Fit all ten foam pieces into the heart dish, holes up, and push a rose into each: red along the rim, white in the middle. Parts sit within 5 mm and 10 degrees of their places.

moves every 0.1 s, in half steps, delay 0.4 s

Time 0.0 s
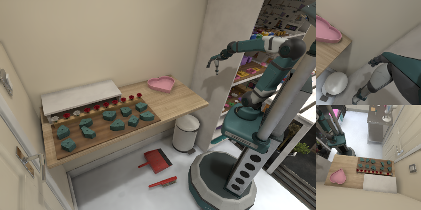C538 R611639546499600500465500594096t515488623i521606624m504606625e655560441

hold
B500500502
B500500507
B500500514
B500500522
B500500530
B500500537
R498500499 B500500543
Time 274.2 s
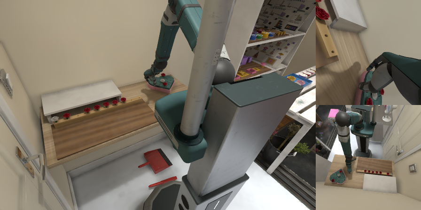C538 R494652508522594526423500564025t515519624i515575625m507543574e522520447

R398510417497476501500
R421514437497482501500
R446516458497488501500
R472510476
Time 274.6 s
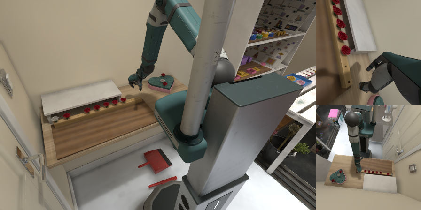C538 R470653489515595528412500548025t515519624i515575625m507543574e509519438

R488504490
hold
hold
hold
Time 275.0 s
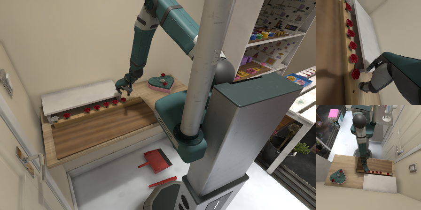C538 R454655477511595529406501535025t515519624i515575625m507543574e500522432

hold
R501512503t500497500i500503500
R503526503
R503536505
R501536503
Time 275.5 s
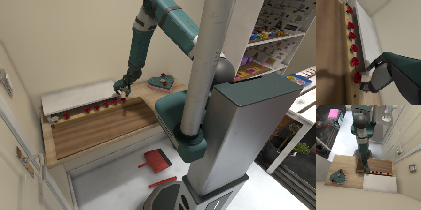C538 R453656475511595529406500535025t515519624i515575625m507543574e500522432

R500532500
R500524500
R500514500
R502506501500500500500
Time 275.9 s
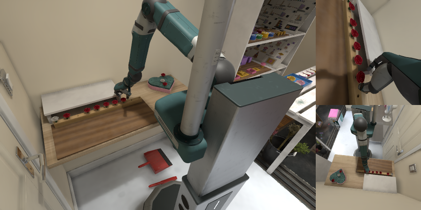C538 R453661476511595529406500535029t515516624i515578625m507543574e498526433

hold
hold
Rt500507500i499495500
Rt500512500i499488500
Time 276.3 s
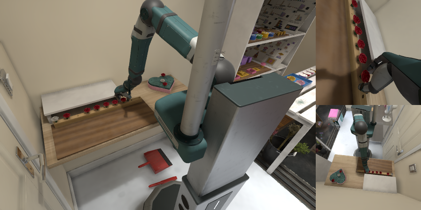C538 R453665476511595529406500535030t515516624i515578625m507543574e497530435

Ri500489500
Rt501503500i501498500
R500498500i501499499m500500498
R500490500m500500497
R500478500t500504499i500495499
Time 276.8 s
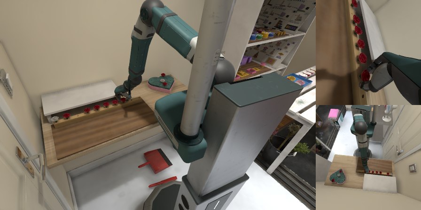C538 R453665476511595529406500535020t515523624i514572625m507543574e497531435

R501462498m500500497
R500446500
R500436500
R505434504
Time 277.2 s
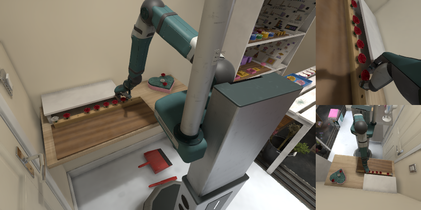C538 R453664476511595529406500535020t516523624i515572625m507543572e497530435

R521440526500506500500
R543452549500514500500
R566472578500522500500
R581490595500526500500
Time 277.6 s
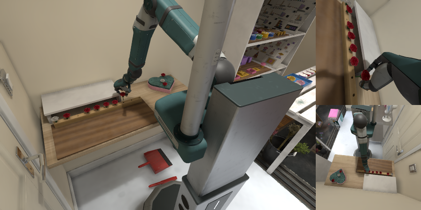C538 R453653476511595529406500535018t515524624i515571625m507543569e500522432

R591498604500528500500
R592500605500528500500
R594500606501526498500
R594500606501526498500
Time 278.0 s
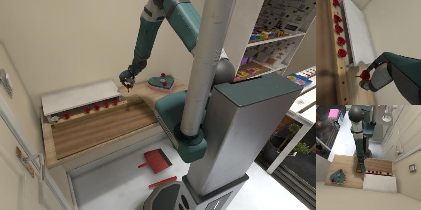C538 R465645490514595527412500547018t515524624i515570625m507543569e510515435

R594500606500524500500
R594498606502524501500
R596500606502524501500
R596500606500522500500
